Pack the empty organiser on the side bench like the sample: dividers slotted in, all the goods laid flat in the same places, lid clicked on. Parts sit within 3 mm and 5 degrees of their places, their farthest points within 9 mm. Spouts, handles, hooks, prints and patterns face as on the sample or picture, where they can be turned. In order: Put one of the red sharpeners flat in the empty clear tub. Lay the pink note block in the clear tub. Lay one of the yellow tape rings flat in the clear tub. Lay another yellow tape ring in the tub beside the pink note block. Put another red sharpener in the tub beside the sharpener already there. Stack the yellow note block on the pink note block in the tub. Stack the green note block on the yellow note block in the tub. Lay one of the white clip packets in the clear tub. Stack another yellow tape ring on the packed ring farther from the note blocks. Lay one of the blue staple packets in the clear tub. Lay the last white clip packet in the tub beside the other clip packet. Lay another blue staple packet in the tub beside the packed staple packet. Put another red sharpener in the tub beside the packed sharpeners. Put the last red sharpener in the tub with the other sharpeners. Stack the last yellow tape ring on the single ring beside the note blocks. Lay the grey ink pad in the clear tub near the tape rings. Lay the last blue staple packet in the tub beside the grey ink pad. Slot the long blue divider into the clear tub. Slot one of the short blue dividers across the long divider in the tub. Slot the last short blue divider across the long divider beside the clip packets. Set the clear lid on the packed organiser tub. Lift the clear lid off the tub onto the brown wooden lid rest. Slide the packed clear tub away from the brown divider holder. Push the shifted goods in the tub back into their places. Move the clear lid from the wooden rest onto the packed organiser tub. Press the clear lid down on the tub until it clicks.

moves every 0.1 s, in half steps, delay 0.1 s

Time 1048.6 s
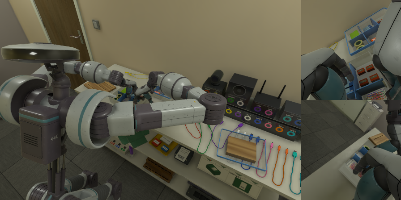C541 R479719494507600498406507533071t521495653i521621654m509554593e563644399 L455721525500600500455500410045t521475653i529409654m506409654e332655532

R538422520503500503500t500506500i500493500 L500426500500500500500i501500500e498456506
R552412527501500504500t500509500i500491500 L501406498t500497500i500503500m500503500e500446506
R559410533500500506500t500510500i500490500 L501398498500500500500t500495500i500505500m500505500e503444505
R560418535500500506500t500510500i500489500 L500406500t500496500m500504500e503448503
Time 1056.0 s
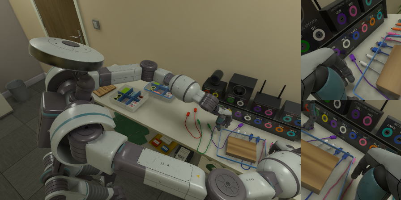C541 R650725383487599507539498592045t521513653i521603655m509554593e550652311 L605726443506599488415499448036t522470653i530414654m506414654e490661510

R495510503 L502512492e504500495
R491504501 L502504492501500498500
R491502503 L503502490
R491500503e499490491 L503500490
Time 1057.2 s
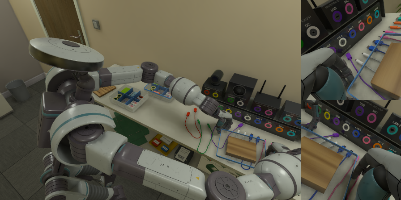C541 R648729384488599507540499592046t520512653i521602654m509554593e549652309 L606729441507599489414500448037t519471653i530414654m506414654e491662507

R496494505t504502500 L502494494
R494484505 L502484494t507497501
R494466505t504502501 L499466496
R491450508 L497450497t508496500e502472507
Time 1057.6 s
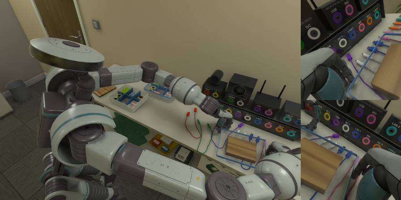C541 R648727384488599507540499592046t520512653i521603654m509554593e549651308 L606727441507599489414500448038t519472653i530414655m506414654e491661507

R483444516t505503501 L488442505t508496500e497466516
R473448521i501503500 L478446512
R459460531500502500500 L465458525t509496499
R446470540t505503500 L454470534500502500500t509495499
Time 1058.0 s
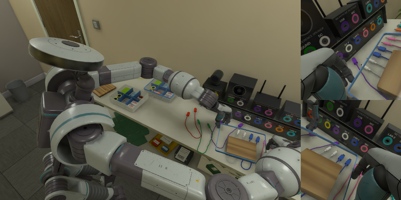C541 R644716386488599507540499592046t520512654i521603654m509554593e547646304 L602716443507599489414500448037t519471654i530414655m506414654e490656512

R433480548 L440480544e456488562
R422490557502502501500t506503500i501502501e485482466 L430490550498502501500t509496500e445490569
R414494561e486482471 L425494554498502501500t509496500e438494571
R410496560501502502500e487486475 L422498556e433498569
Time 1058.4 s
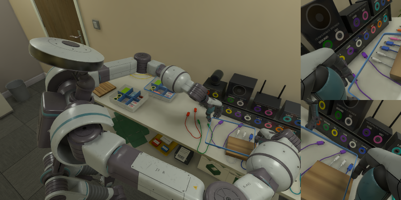C541 R630713396489599506541499591046t520512653i521603655m509554593e544642296 L589713453507599488413500450036t520471653i530414655m506414654e480653525

R412498563501504502500t506503500e489488480 L422498556500502500500e429498566
R412500563t502504500i500499500m500500499e492488485 L422500556e426496565
R410500562t501508499i500495499m500500497e495488490 L422500556499502502500t509496499e422498562
R412496563502502501500t502512499i501490499m500499496e497488495 L422498556e419496559
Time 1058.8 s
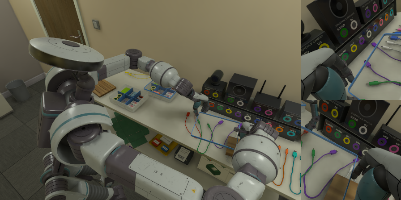C541 R612713408488599507543499590045t520512653i521602655m509554593e542639292 L572713466508599489413501451036t521470653i530414655m506414654e465653540

R410498562m500499496e500488500 L422498557498502501500t509496499e416494554
R410500562501502502500t502504500i501498500m500500496 L422500557e413492553
R410498562501502502500t500497500i500504500m500500496 L422500557499502502500t507496500e409490550
R410500560500502500500t500497501m500501505 L422498557e409488543
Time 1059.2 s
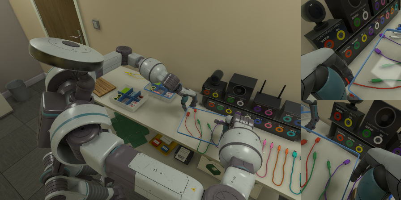C541 R594713420488599507546499589031t522522653i522593654m509554587e542637291 L555713479507599488412501453035t523470653i530414655m506414654e446652552

R412496563t500494500i500508500 L422496557500502500500
R410500562501500502500t500493500i500511500 L422500557t506497500
R408500560501500502500t500494500i501511500 L422500557499502502500
R408500560i501508500e517500532 L422498557499502502500t505496500e395480528
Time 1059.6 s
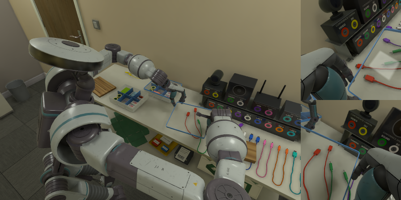C541 R576713432489599507548499588043t521515653i520602654m509555593e544636295 L538713491507599488411501455036t523470653i530414655m506414654e425651561

R410500560500500500500e520496537 L422498556498502501500
R410498562 L422498557498502499500t505496499
R408500562502500501500 L422500557
R408500562502500501500i503500501 L424498558499502502500t505496499
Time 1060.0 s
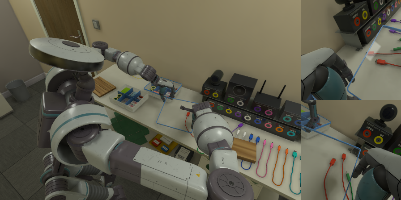C541 R558713444489599507549499587048t522513653i520607654m509555593e547636302 L521713504507599488410501457036t522471653i530414655m506414654e402647565

R408500560i503499501e523508561 L424498556499502502500
R410498560499500502500i504498501e524504570 L424498558
R410498562e523512574 L422500557498502499500
R408500562i503499500e521516580 L422500557
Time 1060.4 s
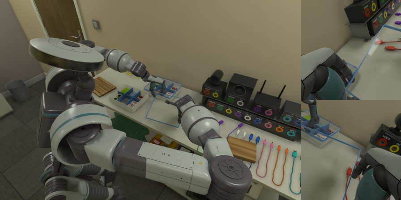C541 R540713455489599507551499586047t522513653i521605655m509555593e552638314 L504713517506599488409500458036t521471653i530414655m506414654e377644565

R408500560502500501500i503499500e518516583 L422498556498502499500
R408500560e517518589 L423498554
R408498560500500500500e515518595 L424498556500502500500t507495500
R408500562e511520602 L422500556
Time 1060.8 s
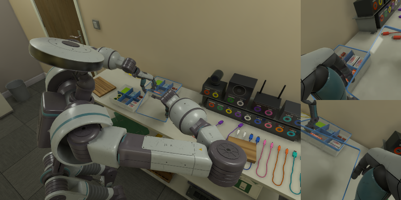C541 R522713467489599508553499585045t522513653i521603655m509555593e556642331 L487713530506599488408500460036t520471653i530414655m506414654e353639560

R408498562502498501500e506514602 L422498557498502501500
R406500561502500501500 L422500557498502501500t508494499
R406498561 L424500556
R408498562e491516612 L424498556500502500500t508494499
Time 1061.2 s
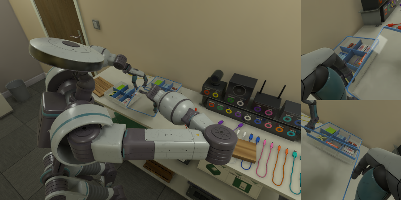C541 R504713479490599508555499584045t522513653i521603655m509555593e558646352 L469713542505599487407500462037t520471653i530414655m506414654e333634552

R406498561500498500500e486512615 L424498556e429482451
R406500561500500500500e479514615 L424500556498502499500t508493499e434484450
R406498561e474516613 L424500556t509493499e441482453
R410500560502498501500i503502500e468516610 L425500554t509492499e448480457
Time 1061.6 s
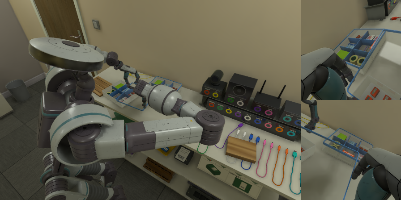C541 R486713491490599508556499583045t522513653i521602655m509555593e555649376 L452713555505599487407500464037t520472653i530414655m506414654e317630541

R421506553502498501500e467516594 L435506547500502500500e459486462
R432514544502498501500i503503500e468518578 L448514539
R455520530i503504501 L468520522
R476522518 L485524508t509492499
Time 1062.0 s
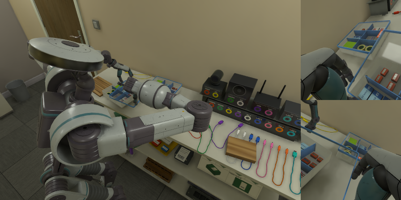C541 R471715501490599507557499582045t522513653i521602654m509555593e548653396 L439715565504599487406500465037t521471653i530414655m506414654e309626534

R489514509t499500500 L498518499t509492499
Lt509492499
hold
hold
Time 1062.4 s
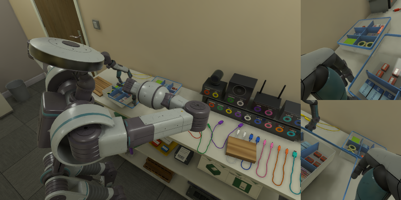C541 R470718502490599507557500582046t521513653i521604655m509555593e547655399 L437718566504599487406499465036t522470653i530414655m506414654e308626533

Ri503502500
hold
Ri503502500
hold
R496500505
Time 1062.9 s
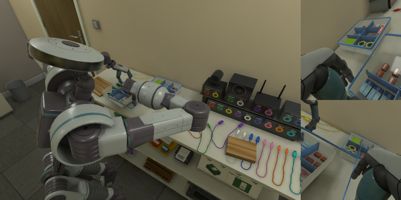C541 R470718502490599508557499582045t521513653i521603655m509555593e547655399 L437718566504599487406500465036t522470653i530414655m506414654e308626533

R496502505501498502500 L504500495
R497506503501498504500i503503500 L506502495499498502500
R497508503503496505500 L506504495
R499508504503496505500i503503500 L506504495501500504500
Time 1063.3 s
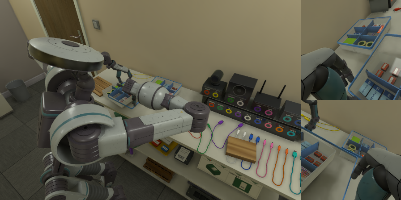C541 R470719502489599508558500582045t521513653i521603655m509555593e547656398 L437718566503599487406499465036t522470653i530414655m506414654e309626533

R499506504503496505500 L506502495t508493499
R499504504 L506502495
R496502505 L504500495499498502500
Ri503504500 L504500495
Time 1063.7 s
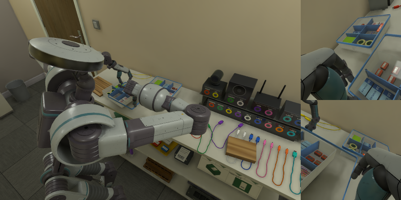C541 R470720502487599508557501582045t521513653i522603654m509555593e547658396 L437719566501599488406497466036t522470653i530414655m506414654e310626534

Lt507493499
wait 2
R497498503i502504501 Li500501500
L505498497
R498498501 L504498499
R499498502501498502500 L504500501
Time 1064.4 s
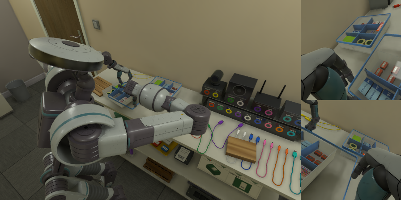C541 R470720502487599508557501582046t521513653i521604655m509555593e547659396 L437719566500599488406496465036t522470653i530414655m506414654e310626535

R502500501 L501500502t507494499
R502500499i503501500 L501498502
R502500499 L501498502t505495499
R504498499 L501498504t503496499
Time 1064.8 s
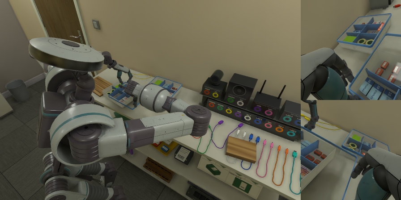C541 R471721501486599509557501582046t521513653i522605655m509555593e548659395 L437719567500599488406496465034t525468653i530414655m506414654e310626535

R504498499 L501500504t501497499
R502500499i500501500 L501500504t500499499
R502500499i499500500e502492499 Lt499500500
Lt498501500
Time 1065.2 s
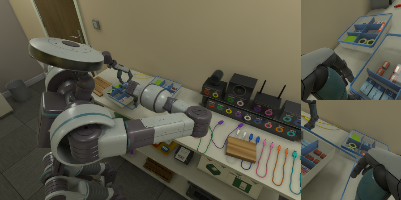C541 R471721501486599509557501582047t521513653i524605655m509555593e548659394 L438719568501599488406496465031t526466652i530414655m506414654e310626535

R502500501i498498500 Lt496504501
Lt496504501i500499500
hold
hold
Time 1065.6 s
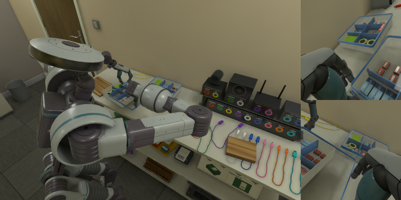C541 R472720501486599509557501582046t521513653i522604655m509555593e548658394 L438719568501599488406496465035t522469653i530414655m506414654e310626535

hold
R501502496502502501500 L504498499505502504500
R500506492505504504500 L509498499508504507500i500501500
R502514486508504507500 L513498498508506507500
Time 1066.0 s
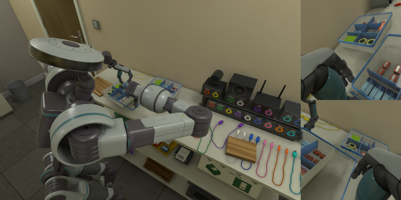C541 R472721500485598510557500582046t521513653i521603655m509555593e548658393 L438719568499599490406496466036t522470653i530413655m506414654e311626535

R505520485510504509500 L513498500508506507500
R502522488506504506500 L508498500
R500522494503502503500 L502500501
R498518499
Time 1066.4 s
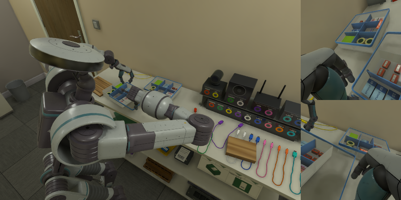C541 R472725498481597516560499580046t521513653i521603655m509555593e549665387 L440718568495600494405494468036t522470653i530414655m506414654e313626538

R499512502
R499506502
L501500498
R498500501e501492504 L501500496
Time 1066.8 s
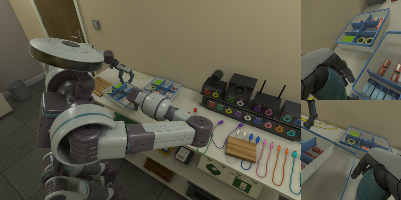C541 R472727498480597516560499580046t521513653i521603655m509555593e549667386 L440718568495600494405494468036t522470653i530414655m506414654e313626538

R495498503 L500500494
R494498505 L500502492
R494500505 L500502492
R494498506 L502500492
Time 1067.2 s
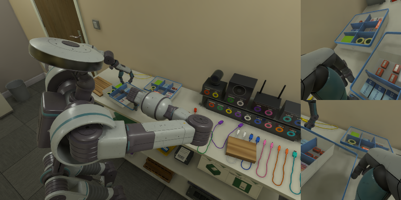C541 R471727499481597516560499580046t521513653i521603655m509555593e548666387 L440719567495600494405494468036t522470653i530414655m506414654e313626537

R492498506t501500500 L502500492
R493498504 L500500492
R494500505 L500500492
R494498505 L500502492
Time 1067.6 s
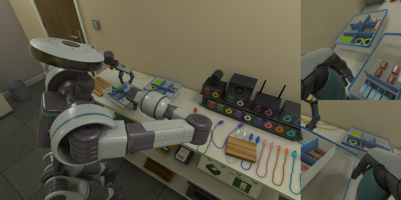C541 R470727500481597516560499580046t520512653i521602655m509555593e548667389 L440718566495600495405494468037t520471653i530414655m506414654e313626537

hold
Rt503502501 L502502494t504499500
Ri502502500 L502500494500500500500
Rt504503501 Lt505498500
Ri502503500 L501502496t506497500
